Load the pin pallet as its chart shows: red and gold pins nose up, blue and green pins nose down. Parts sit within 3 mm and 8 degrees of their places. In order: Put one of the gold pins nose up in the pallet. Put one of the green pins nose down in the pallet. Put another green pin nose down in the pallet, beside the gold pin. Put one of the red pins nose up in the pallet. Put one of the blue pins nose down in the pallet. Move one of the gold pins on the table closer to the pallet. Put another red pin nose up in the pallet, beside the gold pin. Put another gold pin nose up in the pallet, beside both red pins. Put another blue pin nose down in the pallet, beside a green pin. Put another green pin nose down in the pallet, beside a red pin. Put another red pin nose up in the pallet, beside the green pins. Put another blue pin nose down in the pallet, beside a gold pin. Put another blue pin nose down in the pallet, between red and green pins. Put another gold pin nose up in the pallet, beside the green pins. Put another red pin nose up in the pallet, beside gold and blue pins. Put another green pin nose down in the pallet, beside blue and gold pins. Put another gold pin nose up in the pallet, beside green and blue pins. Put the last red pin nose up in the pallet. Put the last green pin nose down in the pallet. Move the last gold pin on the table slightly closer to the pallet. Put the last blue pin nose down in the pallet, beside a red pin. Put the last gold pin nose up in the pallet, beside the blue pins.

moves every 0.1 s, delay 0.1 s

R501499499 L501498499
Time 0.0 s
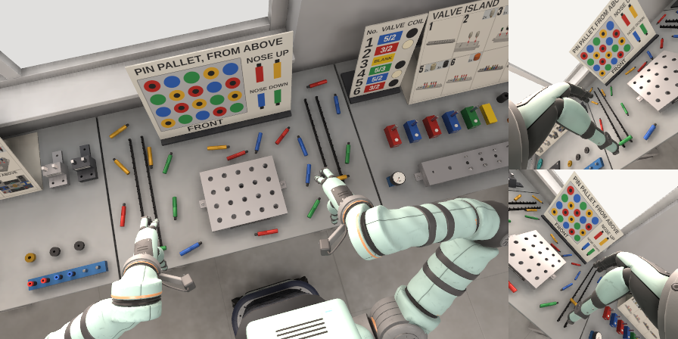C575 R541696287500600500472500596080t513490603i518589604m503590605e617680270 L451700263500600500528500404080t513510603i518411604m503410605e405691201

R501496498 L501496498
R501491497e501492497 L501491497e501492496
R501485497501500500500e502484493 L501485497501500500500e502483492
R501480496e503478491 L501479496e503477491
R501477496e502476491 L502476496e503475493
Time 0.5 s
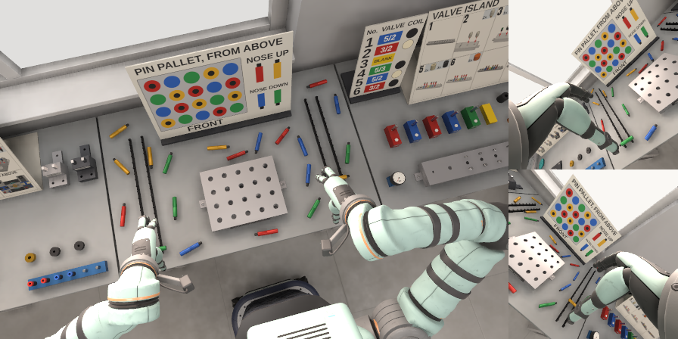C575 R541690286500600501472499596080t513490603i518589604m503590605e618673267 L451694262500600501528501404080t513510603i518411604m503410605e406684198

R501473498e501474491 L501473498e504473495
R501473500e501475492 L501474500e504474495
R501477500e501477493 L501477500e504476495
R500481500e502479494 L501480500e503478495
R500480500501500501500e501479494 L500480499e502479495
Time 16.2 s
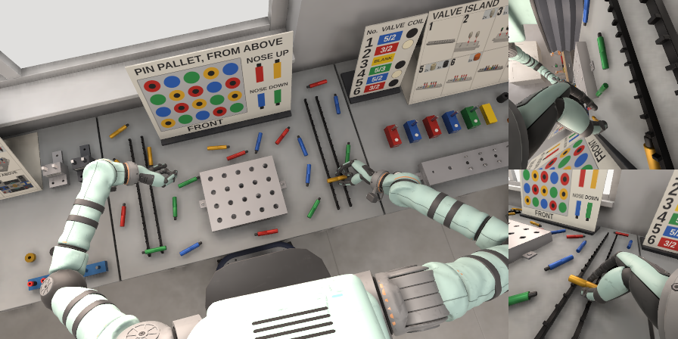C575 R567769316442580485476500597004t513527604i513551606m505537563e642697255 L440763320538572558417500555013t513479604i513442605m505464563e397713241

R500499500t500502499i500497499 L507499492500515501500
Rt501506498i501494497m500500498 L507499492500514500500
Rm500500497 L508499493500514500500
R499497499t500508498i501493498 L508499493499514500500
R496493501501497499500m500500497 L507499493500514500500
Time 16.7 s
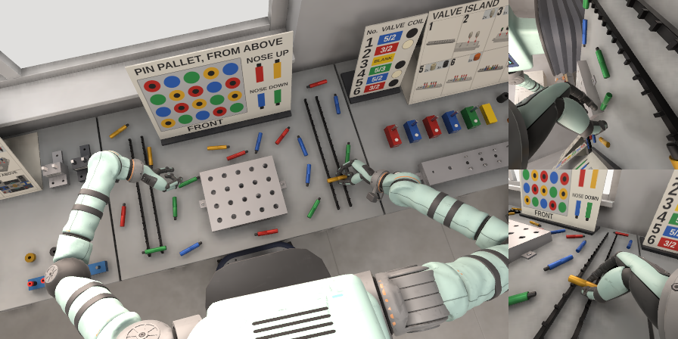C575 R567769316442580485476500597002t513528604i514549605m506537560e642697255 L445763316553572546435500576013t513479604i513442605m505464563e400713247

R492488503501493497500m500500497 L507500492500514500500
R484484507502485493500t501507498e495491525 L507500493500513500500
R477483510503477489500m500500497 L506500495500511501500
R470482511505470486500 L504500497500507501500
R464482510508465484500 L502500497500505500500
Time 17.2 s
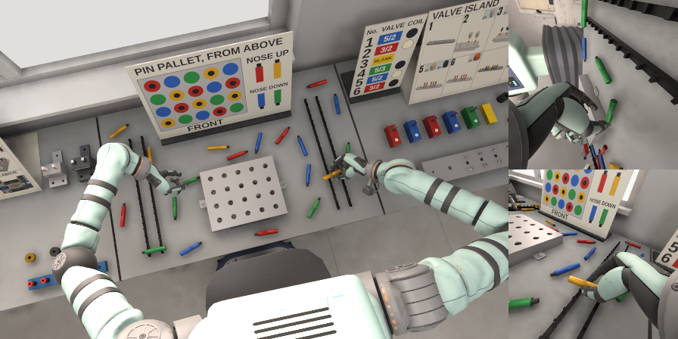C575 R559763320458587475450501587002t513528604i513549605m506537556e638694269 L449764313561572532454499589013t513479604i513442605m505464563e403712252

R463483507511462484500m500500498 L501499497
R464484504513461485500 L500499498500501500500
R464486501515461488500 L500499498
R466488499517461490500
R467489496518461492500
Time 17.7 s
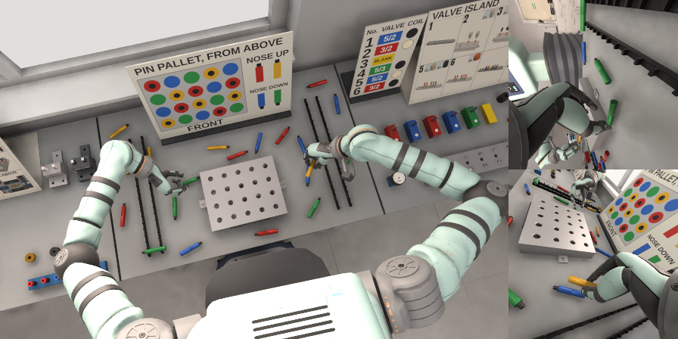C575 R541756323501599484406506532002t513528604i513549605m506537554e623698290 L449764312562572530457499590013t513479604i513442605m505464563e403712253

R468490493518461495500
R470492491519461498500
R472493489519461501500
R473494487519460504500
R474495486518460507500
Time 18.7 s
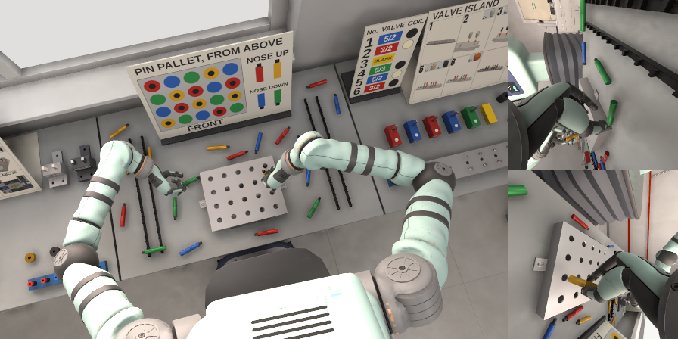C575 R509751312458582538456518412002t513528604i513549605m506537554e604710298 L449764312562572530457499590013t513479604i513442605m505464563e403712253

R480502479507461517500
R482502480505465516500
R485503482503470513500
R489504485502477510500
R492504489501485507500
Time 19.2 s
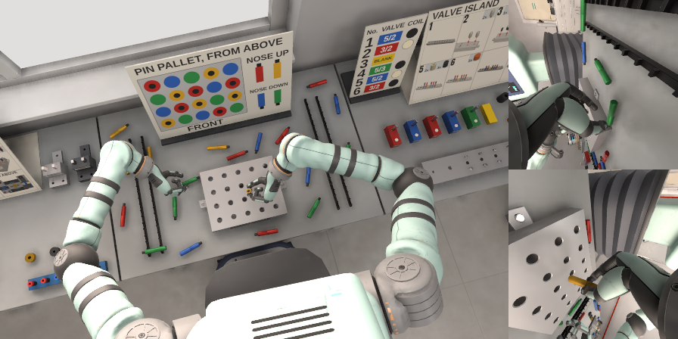C575 R498752301422563505512523403002t513528604i513549605m506537554e595718297 L449764312562572530457499590013t513479604i513442605m505464563e403712253

R496503493500491504500
R499502496
R500501497501499501500
hold
R501499499500500500500
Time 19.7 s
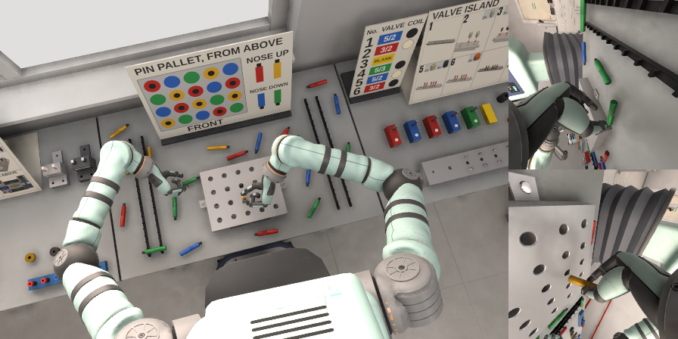C575 R496754298419558496523525406002t513528604i513549605m506537554e593719297 L449764312562572530457499590013t513479604i513442605m505464563e403712253

hold
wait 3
R502499500
hold
L501499499
hold
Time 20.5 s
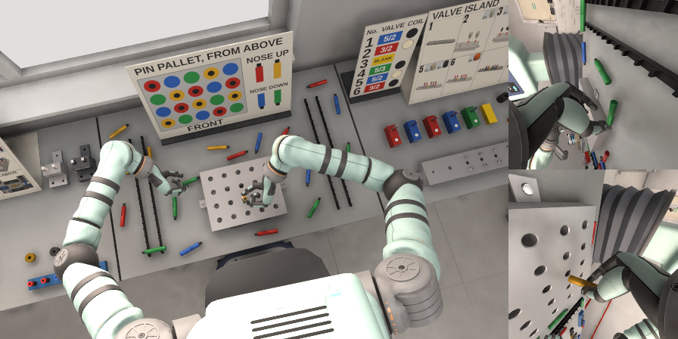C575 R496754298419558496522524406002t513528604i513549605m506537554e593719297 L449764312562572530457499590013t513479604i513442605m505464563e403712253

L501498499
R500500498 L501502498
R501502497500499499500 L501510498
R502503497 L501513498499500499500
R501503498 L501511499
R501503498 L501507499t500496500i500503500
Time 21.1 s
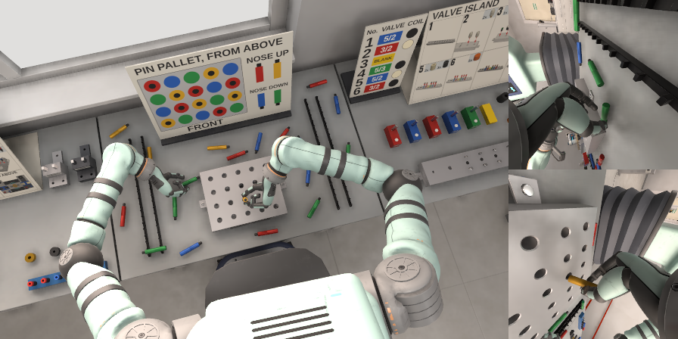C575 R496756297419559495524524406002t513528604i513549605m506537554e592720297 L450769312563572529457501590013t513479604i513442605m505464563e406714253

R502502496498500500500 L501504499
R501501498493500498500 L500502499t500496500i500503500
R499501504487500497500 Lt500496500i500503500
R498504507485500497500 Li500503500
R498508506488500497500 Lt500496500i500504500
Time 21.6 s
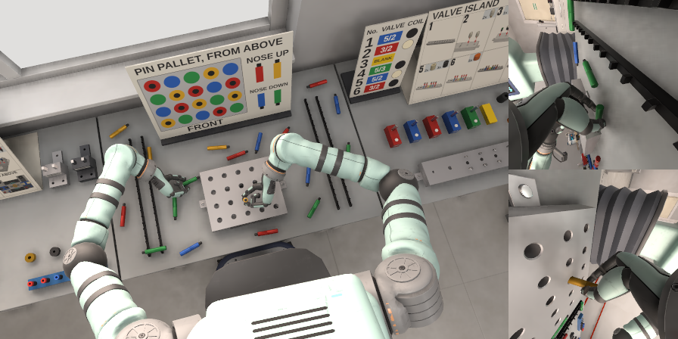C575 R496758298421560485524507403002t513528604i513549605m506537554e589720298 L450771312563572529457501590006t512474604i513446605m505464563e406715253

R499509503492500498500 L501499498t500496500i500504500
R500508501 Lt500496500i500504500
R500505500t501503499i501497499 Lt501496500i501505500
R501502499t499500500i500499500 Lt501498499i501503499
Rt500499500i500501500 L501496499t501494498i501506498m500500498
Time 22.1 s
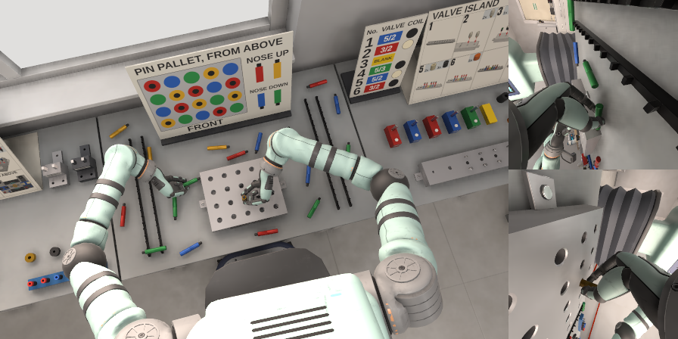C575 R496762299423560480524500403003t513527604i514549606m506537554e586721298 L450771312563572529457501590002t512471605i513449606m505464563e406715253

R502497500t500498500i500502500 L501490499500500501500m500500497
R504492501t500498500i500502500 L503480499500498502500i500504499
R507485501t500497500i499503500 L506469498499497503500t500496499m500500497
R509482500500502500500t500495500i499506500m500499502 L513460496497492507500e482479496
R510485501500504499500t500496500m500500504 L524454494495486513500m500500498
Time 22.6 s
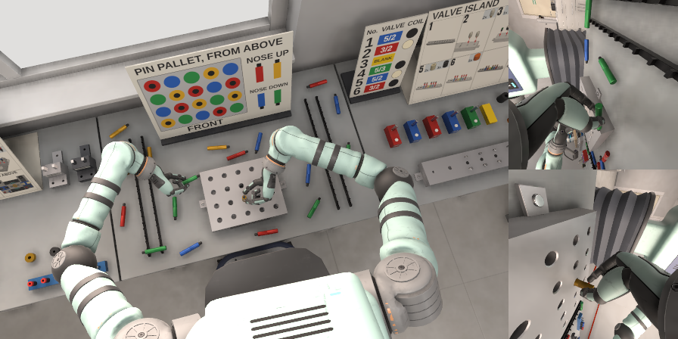C575 R498757300422560482523500403009t513524605i513554606m506537554e589719299 L452759311556576532451499587002t512471604i513449605m505463559e400709251

R516489504500510498500m500500503 L533456492492481516500t501495499i501505499m500500498
R526490509500518498500i500502500 L536466491490478517500t501494498
R538493514500527497500m500500502 L538476491488477517500t501493498i501506498m500500498
R548496517500534496500 L538482492486477515500t500492498i501507498
R552498519499538496500 L538487493485476514500t500493498m500500498
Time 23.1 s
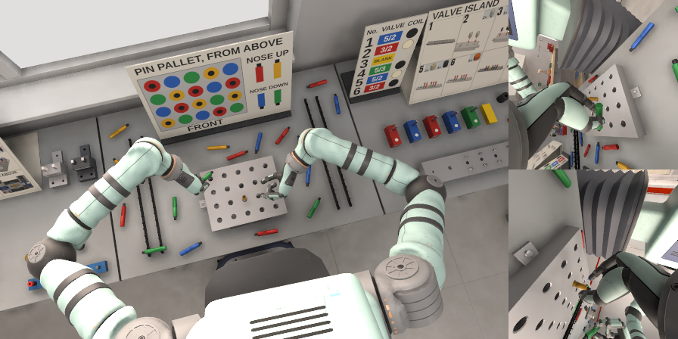C575 R515753307425565514482500402013t513521604i513558606m506536559e612716289 L470743307515595529422494562001t513470604i513449605m505463556e398696258

R552500520498539496500m500500502 L538491493483475514500
R551502521497539496500 L539494493480474513500t501493498
R551504521497540496500 L541497493478471512500
R550506521497540496500m499500502e530474469 L543501493475468511500
R550506522496539497500e524472477 L543504492473467508500
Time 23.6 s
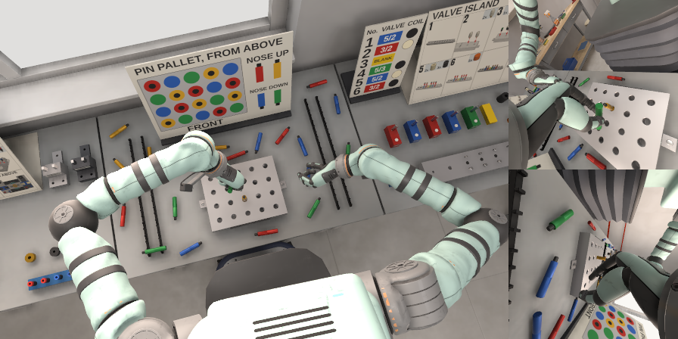C575 R545756321459572556420500440013t513521604i513558606m506536561e635704268 L491742303485598488402487518001t512470604i513449606m505463555e415687276

R547507521496537498500e517476482 L543507492473466505500
R542507520497535499500e511486484 L542510492472465502500
R536507517497530499500e506501482 L538511492474467499500
R531508515497526499500 L532514492478471497500
R526508512498522499500 L524513494483477496500
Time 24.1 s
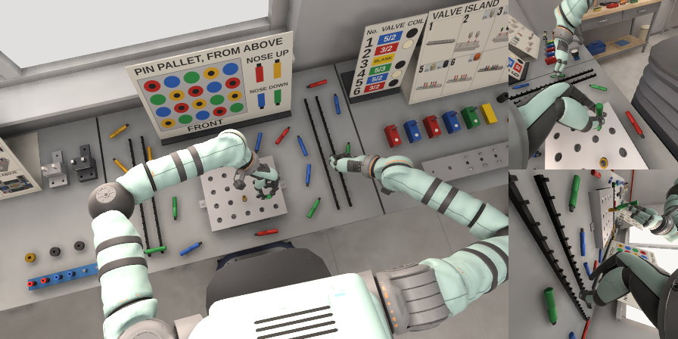C575 R568760332497578563400499497013t513521604i513558606m505536562e640700258 L514748297504578438408478467001t512470604i513449606m505463555e429692282

R520507508498516499500 L517511495488483496500
R513507505499510499500 L510508496493489497500
R506505503500506500500 L504505498497495498500
R501502501 L501503499499498498500t501495499i501505498
L500500499500499499500t501496499m500500501
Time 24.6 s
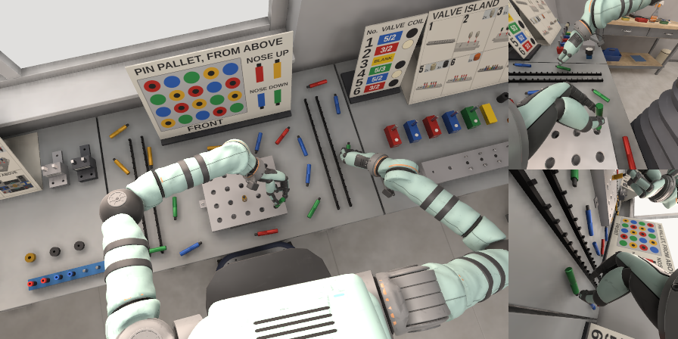C575 R575764335508579561401499514013t513521604i513558606m505536562e639707253 L520752296519569430414477454001t512470604i513449606m505463555e430699280

hold
Lm500500502
Li500504499
R500499499
hold
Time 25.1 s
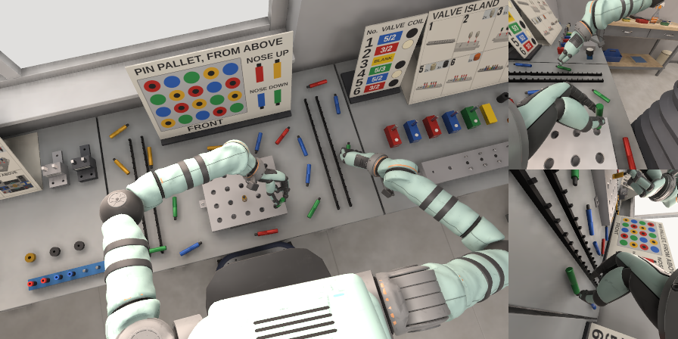C575 R575764335508579561401500514013t513521604i513558606m505536562e639707253 L520752296519569430414477454002t512471605i513449605m506463557e430699280

L498499498
hold
hold
hold
R499506497 L498501500
R498514496500501499500 L498503500501500500500
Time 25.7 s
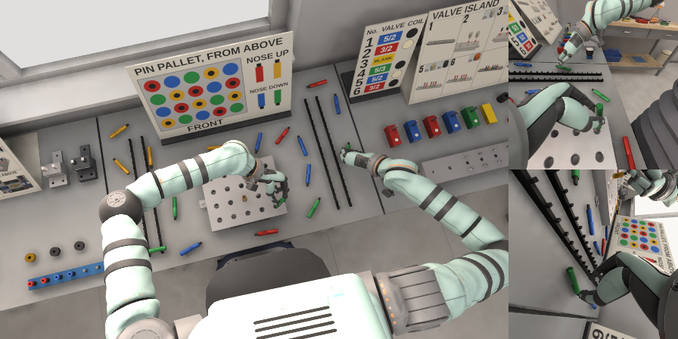C575 R575764335508579561401500514013t513521604i513558606m505536562e639707253 L520752296519569430414477454002t512471605i513449605m506463557e430699280

R498513497 L498504499
R499508498t500503500i500496500 L498504498
R500505499t500505500i500494500 L497505498
R500503499t500505500i500494500 L497506497
R499501499t500504500i500493500 L498504498502500497500
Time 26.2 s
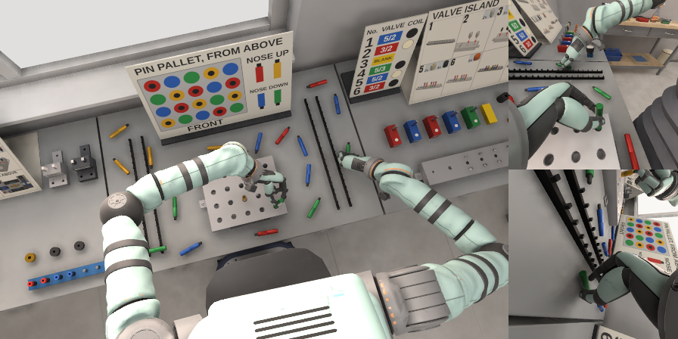C575 R575771334510579561401500515008t513524605i513554606m505536562e637711252 L519755296519570431414478453002t512471605i513449605m506463557e429701279

Rt500504500i501493500 L498501499504500493500
Rt500504500i501492500 L496501497506500490500
Rt500505500i501491499 L495503496506500488500
Rt500504499i501493498 L496505496505500490500
Rt501507497i502490496m501500498 L497506497503500493500t500497499i501504499
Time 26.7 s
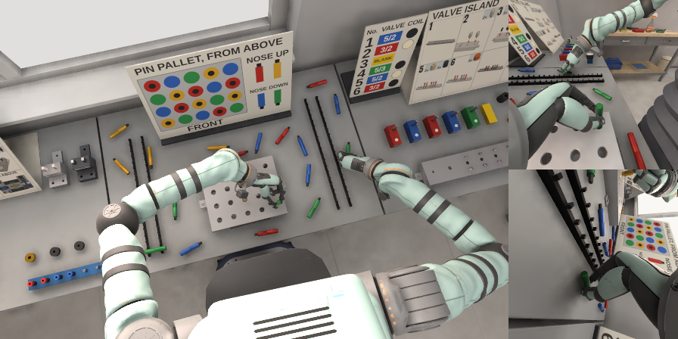C575 R574771334509579561401500515002t512527605i513549607m505536562e637711252 L517758295531571437412495452002t512471605i513449605m506463557e424710272

Ri502491496m501500497 L499504498t500499500i500501500
R500499499 L500502499t500501500i500499500
R499495499499500500500t501507498i501492497m500500497 L499499499t500501500i500499500
R497490500 L498495500t500502500i500498500
R492483502496502500500t501505499i501495499m500500497 L497487503t500503500i499497500
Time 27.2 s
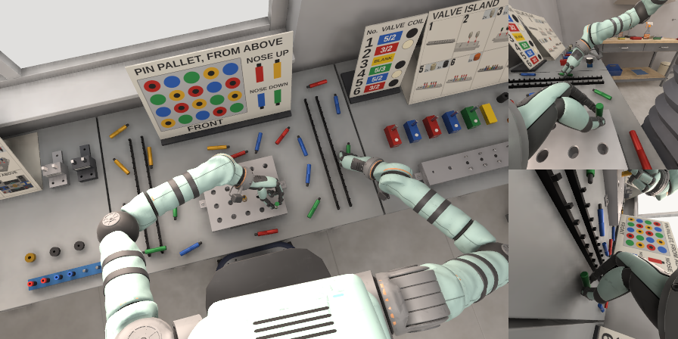C575 R574770334509579560401500515002t513527604i513548606m506536558e637711253 L517759295533571438412500452004t512472605i513448606m506463557e424712271

R485477505493503500500t501504499i501496499 L496481504501500500500t500507500i499494500m500500501
R476474508488505500500t501505499m500500499 L497481502501501500500i500496500m500501503
R468474508483507501500t500505499e485505536 L498482499503504501500m500500504
R464476507480509502500m500500501 L498482495507510503500m500501503
R461479505479510503500 L498482491513518505500m500500502e505477514
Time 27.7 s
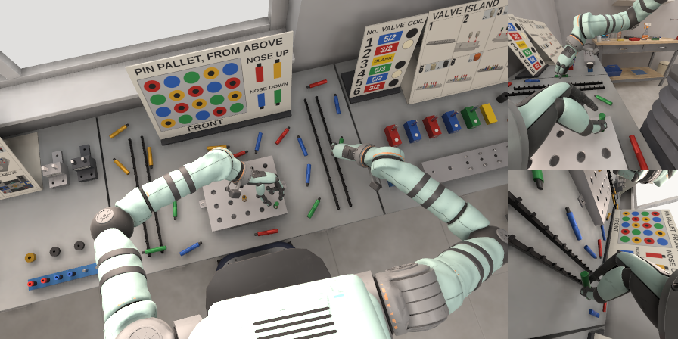C575 R563759337513590541403503524003t513527604i514548606m506537556e631712269 L516751296529574440410500457013t512479605i513442606m506464560e422705274

R461481501478511504500t501506498i501494498 L498486487519526505500m500500502
R461483497477511504500t501507498 L498491484523531505500
R460486494477512506500i501493498m500501499 L497496483524532503500
R461489491477513507500t501508498i501492497m500501498 L495500483524533499500
R462491487477513508500 L494503482524533496500
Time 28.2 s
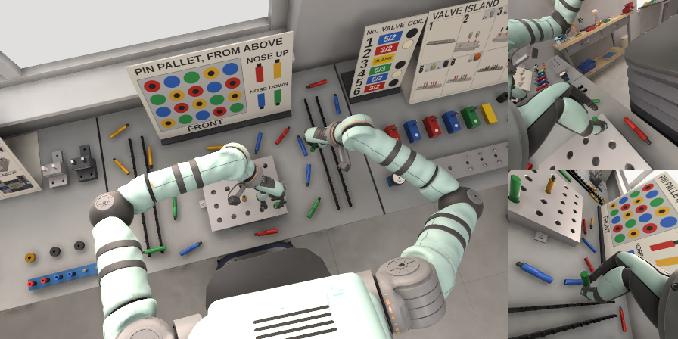C575 R541751336509600496410510542002t513527604i514548606m506537556e617710288 L514747290498594467400501508013t512479605i513442606m506464562e426697279

R463493484477513509500t501507498 L494505482524532493500
R465495481478513509500m500500499 L493508482523533490500
R466497478479513510500 L492510482521533488500
R468499475480513511500e487517497 L492511484519532485500
R471501473481513511500e490521491 L492512485517532482500
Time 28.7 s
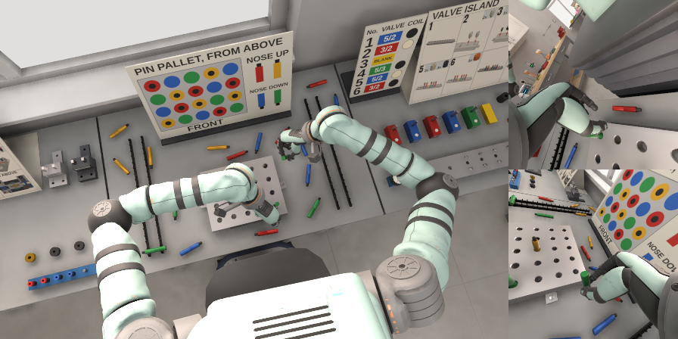C575 R521749325487589456420517557003t513527604i514548606m506538555e607715293 L510752282510599511424500565013t512479605i513442606m506464562e421706272

R473503471483513511500 L491514485515531481500
R475505469484512511500 L492515486512530481500
R480506471486510510500 L493515489509526483500
R485506475490508508500 L495514492506521485500
R490505482493506505500t501505499i500495499 L496511494503515489500
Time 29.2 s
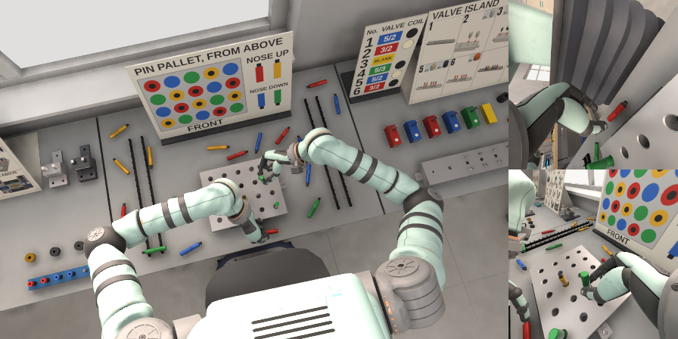C575 R507751309460567438430522568003t513527604i514548606m506538555e605726284 L508760276551585516469500595013t512479605i513442606m506464562e416718260

R493505488495504503500i500496499m500500501 L498508496502510493500
R497504493498502502500m500499502 L499506498501506496500
R499502496499501501500 L499504498501503498500
hold
hold
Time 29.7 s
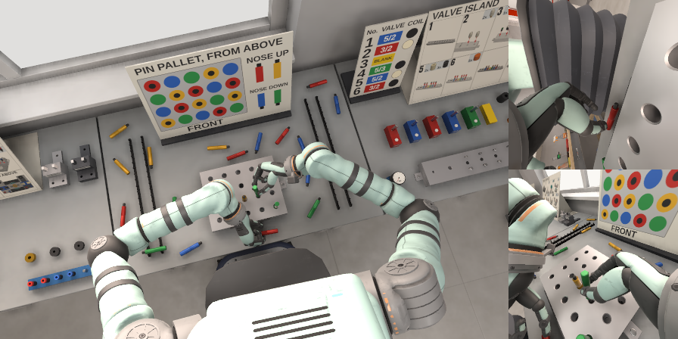C575 R504753304454561436433523570002t514527604i513549606m506537556e605729280 L507764274561578511483500599013t512479605i513442606m506464562e416721258

L500499499
hold
hold
hold
R499499499
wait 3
R500500500 L500507497499500501500
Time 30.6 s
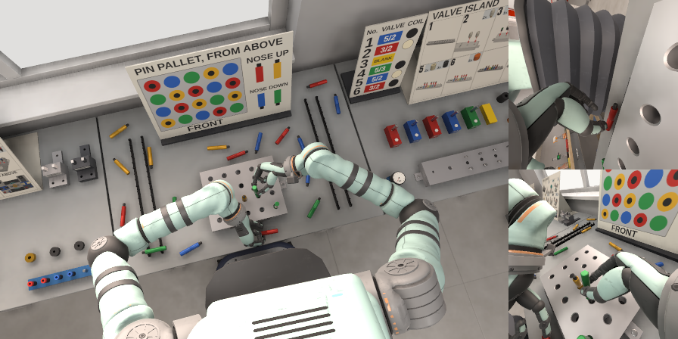C575 R504753304454561436433523570002t514527604i513549606m506537556e605729280 L507764274561578511483500599013t512479605i513442606m506464562e417721258

R500501501501500501500 L501514495
R500502500 L501513497
R501504499 L500509498t501496500i500504500
R501506498 L500507499t501494500i500506500
R502506496 L500504500i500506500
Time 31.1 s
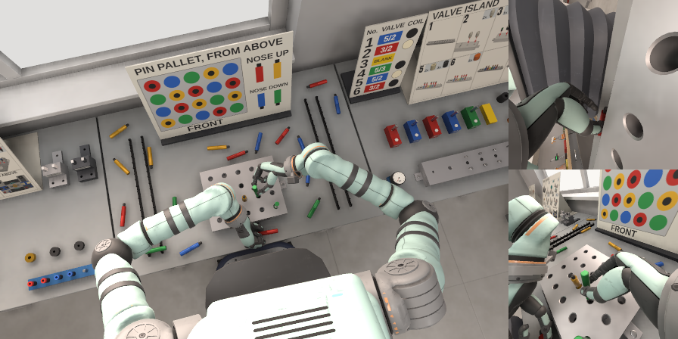C575 R504756305453561436433522570002t514527604i513549606m506537556e605730279 L507770273560579510483501599011t512477605i513444606m506464562e418724256

R501503497503500503500 L500501500t500495500i500506500
R500501499506500506500 Lt501495500i501507500
R502502497508500507500 L500500501t500495500i501508500
R504503495510501508500 Lt500495500i501509499
R504505495508501508500e502511477 L499501501t500497499i501508498
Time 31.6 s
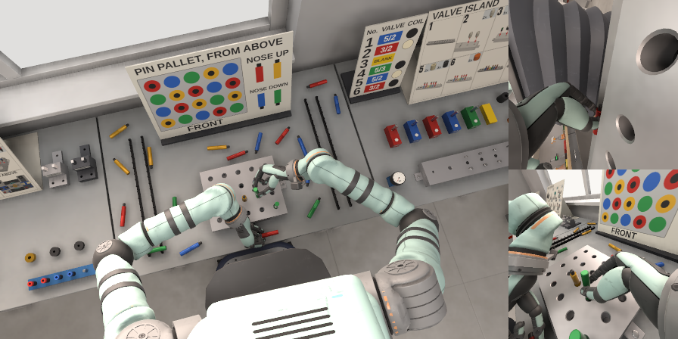C575 R505758303448563442431509572002t514527604i513549606m506537556e606734271 L507771274561579510483501599002t512471605i513449607m506464562e419724256

R503506496505500505500t500504499i501496499e499509483 L499501501t501493497i502511496m500500498
R501504498t500501500i500499500 Lm500500497
R499502499501500501500t500499500i500501500 L499500501t501490497i502513496
R500499500i500501500 L499494501501499501500m500500497
R501495500t501498500i500502500 L499486501500497502500
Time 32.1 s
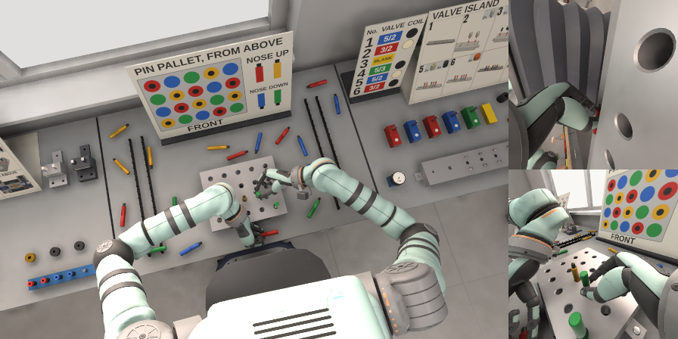C575 R506761303443563447431499573004t513526605i513550606m506537557e606736266 L507771274560579510483501599001t512471604i513451607m506464560e418724256

R504488502t501497500i500502500 L499476501500491506500t502491498i502511497m500500497
R506483504t500494500i499507499m500500501 L499470501499485511500t501493499i501508498
R504484503500499500500i499507499m500499503 L498470503497479515500m500499499
R501488503501498499500t499498500m500500504 L497473505495473518500t501492498
R499490509503494497500m500500504 L496478507492470520500
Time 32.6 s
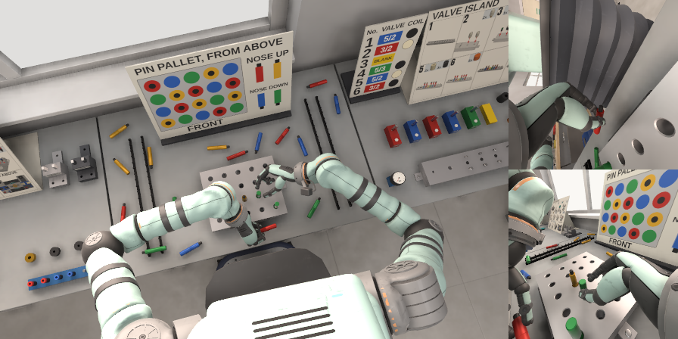C575 R508755304444563447431499572013t513521605i513556605m506536558e609733270 L506758276539589521457497590002t512472605i513451607m506463556e414712263

R498490516504490496500m500500502 L495482509490468520500i501509497
R497493524507487494500m499500502 L495485510486466519500t501491497i502510497
R497496529509485493500 L494487511483464518500t501490497m500500499
R497499530510484493500 L493488512481462516500t502489497i502511497
R497501530510484494500 L492490512479462514500m500500498
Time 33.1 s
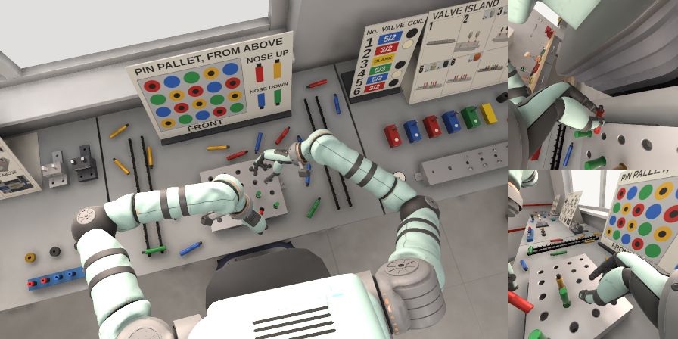C575 R507752317463574444416500554013t513521605i512558605m505536562e601725288 L501750282493600506413490548002t512472605i514451607m506463556e416696274

R497503530510485495500 L491493513477461511500
R497504530510486496500 L489495514476461508500
R498506529509488496500 L488496514475460504500
R498507528508489497500 L486498514475460500500
R498508527506492498500 L484500515475460497500
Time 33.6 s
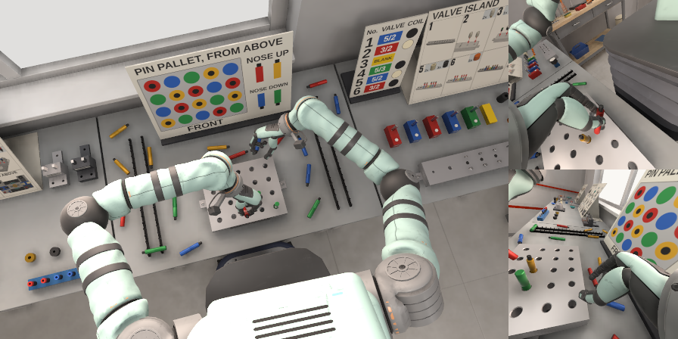C575 R507756334484585451405499530013t513521605i512558605m505536562e587718300 L496747288493588453403482482002t513472605i514451607m506463554e411691273

R498509526505495498500 L483501515476460494500
R499510522503497499500 L482504515480464493500
R499509516 L481506516485472493500
R500507510 L484508514492484495500
R501506505 L490509510t501490497i501510497
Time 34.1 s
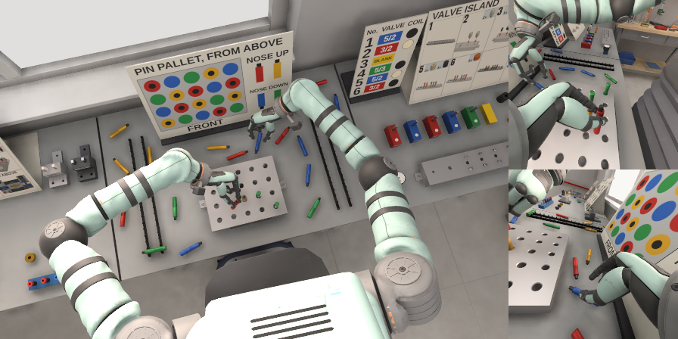C575 R506762346489588454402499522013t513521605i512558605m505536562e575715304 L487748297539563433428475435002t513471605i514451607m506463554e402697262

R501503502 L495508505t501492498i501508498m500500501
R501501501 L499505502i501509497
Li501508497m500500502
hold
Li501508498
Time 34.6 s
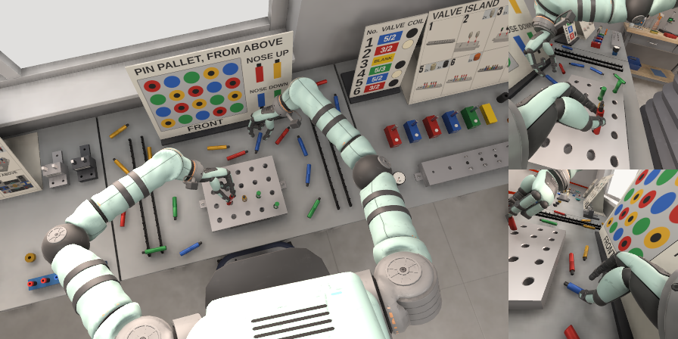C575 R506764348489588454403499522013t513521605i512558605m505536562e573714305 L485752299541562434429476433002t513472605i513451606m506463556e402699262

hold
hold
hold
L501499499
R501499498 L502499499
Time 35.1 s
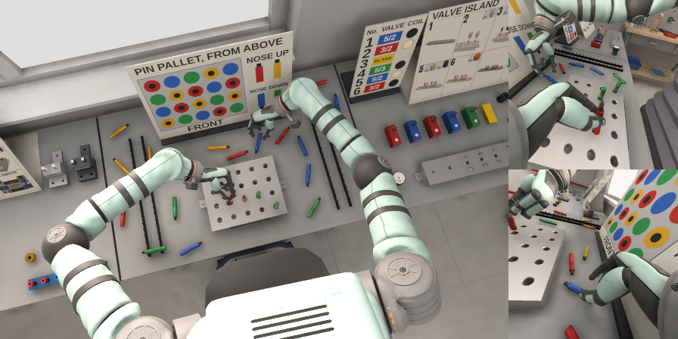C575 R506764348489588454403500522013t513521605i512558605m505536562e573714305 L485752299541563434429476433002t513471605i513451607m506463556e403699262

hold
R501498499
hold
hold
R500507499500500498500 L501499500500499501500
R500514499500501497500 L502501500
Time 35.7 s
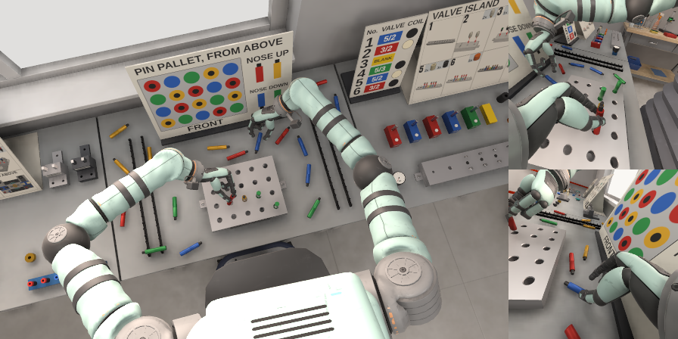C575 R506765348490588454403501522013t513521605i512558605m505536562e572715305 L486752299541563434430475433002t513471605i513451607m506463556e403698262

R500513499500501498500 L502503500
R500509499t499503500i500497500 L502503500
R500506499t500506500i501495500 L502502500501500499500
R500503499i500495500 L502501500503500497500
Rt500505500i500495500 L498500496507500492500
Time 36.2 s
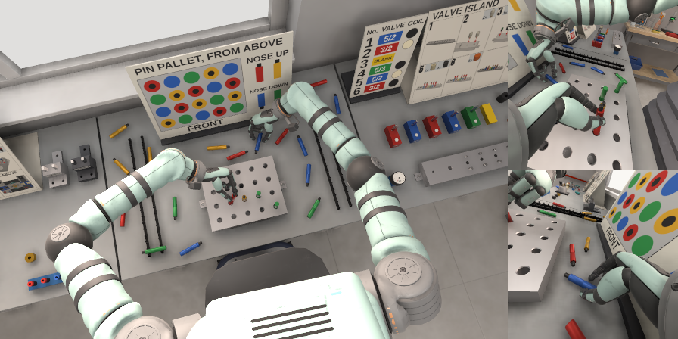C575 R506771348491588454403502523007t513526605i513555605m505536562e569715304 L487754300542563435430478433002t513471605i513451607m506463556e404701262

R501500498t500505500i500495500 L493501492511500489500
Rt500505500i501494500 L492506492510499490500
Rt500505500i501494500 L494510494507500492500
R501500499t500503499i500496499 L497509497504500495500
Rt501507497i501493497m500500498 L500507498t501494498i501507498
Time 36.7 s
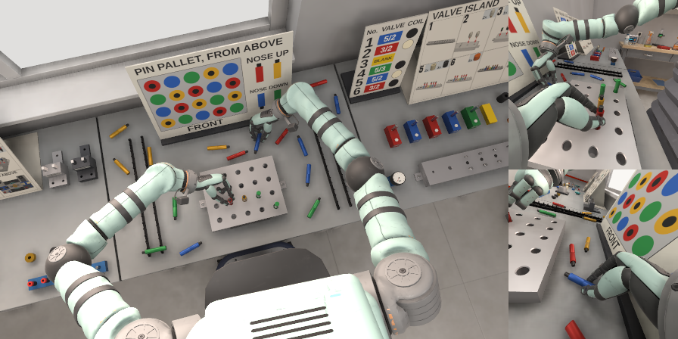C575 R506771348491588454403502523001t513529605i513551606m505536562e569715304 L484758298553565445428500431002t512471605i513451607m506463556e401710251

Rm501500497 L501504499t500498500i500502500
Rt500510497i501491497 L501501499t500501500i500499500
Rt500509498i501492498m500500497 L500498500i500499500
R501498498 L499495500t501502500i500498500
R500495499 L497488503t501502500i500498500
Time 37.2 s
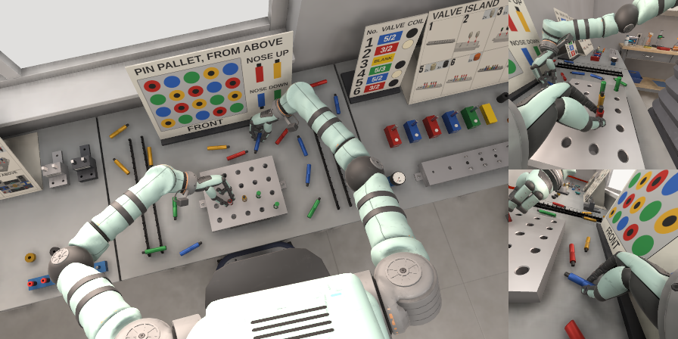C575 R506771348491588454403502523001t513530605i513550606m505536558e569715304 L484759298553565445428500431005t512473605i513449607m506463557e401710251

R499490499501499499500t500508498i501493498m500500497 L495482505t500505499i499494499m500500501
R495481499505498498500t500506498i500494498 L493483505501498501500t500508499i499491499m500501503
R490474498509497497500t501506498m500501499 L491487506502496502500t500505499i500494499m500501503
R483470494516494495500 L482490510504491504500t500502500m500501503
R476468490522492493500m500500501 L471492516505485507500
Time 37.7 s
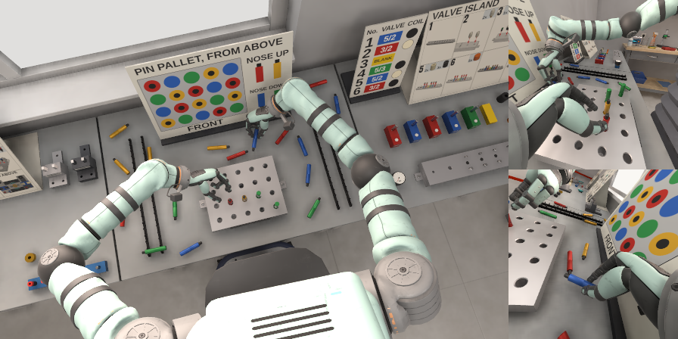C575 R501761348498595468402505518001t513529605i513550606m505537556e573713305 L478752302554568451434500425014t512480605i513442606m506464560e396704250

R473472484525491493500t501507498 L460494522507480509500i500501500m500500502
R474478479526489493500t501508498i501493498 L453496527508477511500
R475483473527489494500i501492498m500500499 L450499529507475513500
R477486469527488496500t501509498e496505497 L451501530505475514500
R479490465527488496500t501509497m500501498e493509495 L452502530504475515500m499500501
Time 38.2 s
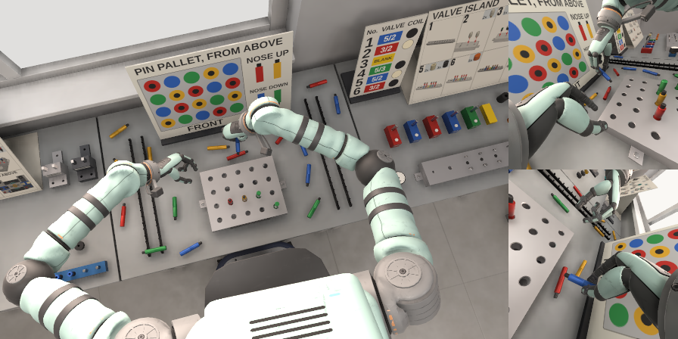C575 R487750337512598519401511503001t513530605i513550606m505537556e574712306 L452751318552584483471499404014t512479605i513442606m506464562e388692243

R481493461527488497500 L453503530503475515500
R483496459526488498500 L453504530502475515500
R485498458524489498500 L452504531501475516500
R487500457523489499500 L452506532499474516500
R489501456522489500500 L452507533498474516500
